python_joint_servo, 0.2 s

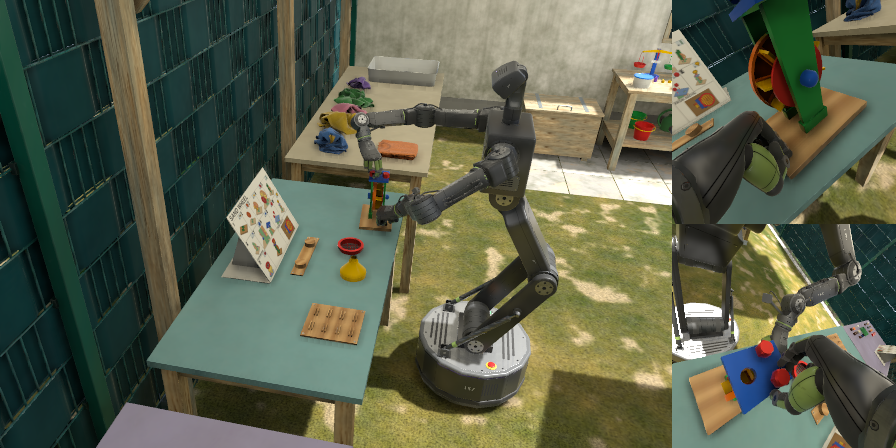R joints 86 8 -84 41 120 -95 -96, 536 -36 227, 0 0 -100, -65 76 0, 36, tips 15 21 124, 23 72 125, 6 72 125, -10 40 66, -22 39 60. L joints 64 36 -107 105 8 -43 102, 454 37 28, 5 -32 -95, -97 23 -12, 0, tips 21 -44 80, 17 -48 125, 6 -44 75, -10 -40 66, -22 -38 60. Torso joints 467. Base. Camera 208 2113 1282, 19 -83 -52, -97 -23 2
right.servo_j([1.497, 0.147, -1.465, 0.716, 2.093, -1.663, -1.683])
right.gripper.move(0.036)
right.move_thumb(0.015, 0.021, 0.124)
right.move_index(0.023, 0.072, 0.125)
right.move_middle(0.006, 0.072, 0.125)
right.move_ring(-0.010, 0.040, 0.066)
right.move_little(-0.022, 0.039, 0.060)
left.servo_j([1.122, 0.632, -1.869, 1.832, 0.133, -0.745, 1.783])
left.gripper.move(0.000)
left.move_thumb(0.021, -0.044, 0.080)
left.move_index(0.017, -0.048, 0.125)
left.move_middle(0.006, -0.044, 0.075)
left.move_ring(-0.010, -0.040, 0.066)
left.move_little(-0.022, -0.038, 0.060)
torso.move(0.467)
base.move(0.000, 0.000, 0.000)

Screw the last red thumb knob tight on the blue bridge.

right.servo_j([1.497, 0.143, -1.465, 0.707, 2.093, -1.666, -1.686])
right.gripper.move(0.027)
right.move_thumb(0.015, 0.026, 0.124)
right.move_index(0.023, 0.068, 0.125)
right.move_middle(0.006, 0.068, 0.125)
right.move_little(-0.021, 0.039, 0.059)
left.servo_j([1.106, 0.626, -1.879, 1.811, 0.133, -0.739, 1.784])
left.move_index(0.016, -0.050, 0.125)
left.move_middle(0.006, -0.044, 0.074)
left.move_ring(-0.010, -0.040, 0.067)
